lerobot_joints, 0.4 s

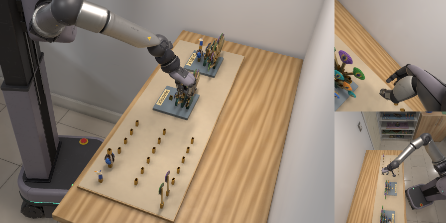R joints 151 44 8 103 -92 -32 71, 546 -306 168, 3 7 -100, 92 -38 0, 10, tips 13 23 104, 13 56 106, 6 36 61, -9 34 55. Torso joints 766. Base. Camera 447 -1345 1015, 3 74 -67, 100 1 6
{"j1.pos": 150.8, "j2.pos": 43.9, "j3.pos": 8.3, "j4.pos": 103.3, "j5.pos": -91.6, "j6.pos": -32.4, "j7.pos": 71.0, "grip.pos": 12, "thumb_x.pos": 12.9, "thumb_y.pos": 23.4, "thumb_z.pos": 104.4, "index_x.pos": 12.8, "index_y.pos": 55.6, "index_z.pos": 105.5, "middle_x.pos": 5.5, "middle_y.pos": 36.5, "middle_z.pos": 61.3, "ring_x.pos": -8.5, "ring_y.pos": 33.6, "ring_z.pos": 55.1, "t1.pos": 766.5, "forward.pos": 0.0, "left.pos": 0.0, "turn_left.pos": 0.0}

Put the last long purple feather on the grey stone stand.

{"j1.pos": 153.1, "j2.pos": 49.3, "j3.pos": 0.5, "j4.pos": 96.0, "j5.pos": -92.2, "j6.pos": -34.8, "j7.pos": 54.4, "grip.pos": 13, "thumb_x.pos": 12.8, "thumb_y.pos": 23.2, "thumb_z.pos": 104.4, "index_x.pos": 12.7, "index_y.pos": 54.7, "index_z.pos": 105.4, "middle_x.pos": 5.5, "middle_y.pos": 36.5, "middle_z.pos": 62.7, "ring_x.pos": -8.5, "ring_y.pos": 33.6, "ring_z.pos": 55.2, "t1.pos": 767.0, "forward.pos": 0.1, "left.pos": 0.1, "turn_left.pos": 0.0}
